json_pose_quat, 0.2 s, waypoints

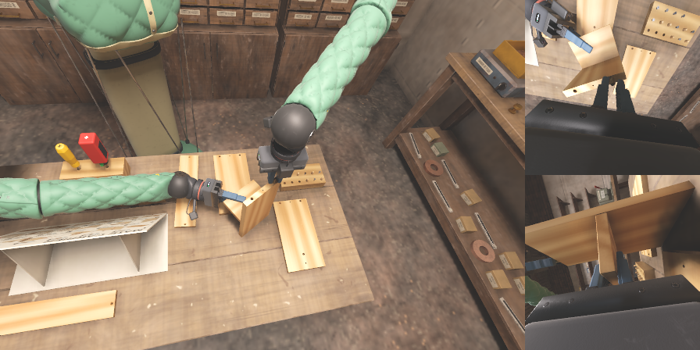R 686 48 117, 75 66 1, 1 0 -100, 16. L 737 109 284, 0 0 -100, 43 91 0, 14. Base. Camera 950 -182 868, -35 39 -85, 58 80 13
{"right": {"position": [0.686, 0.048, 0.117], "rotation": [0.647, -0.642, 0.286, -0.294], "gripper": 0.016}, "left": {"position": [0.737, 0.109, 0.284], "rotation": [0.002, -0.218, -0.976, -0.001], "gripper": 0.014}, "base": [0.000, 0.000, 0.000]}

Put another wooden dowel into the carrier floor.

{"right": {"position": [0.686, 0.047, 0.115], "rotation": [0.645, -0.644, 0.289, -0.292], "gripper": 0.000}, "left": {"position": [0.737, 0.109, 0.288], "rotation": [0.002, -0.217, -0.976, 0.000], "gripper": 0.021}}
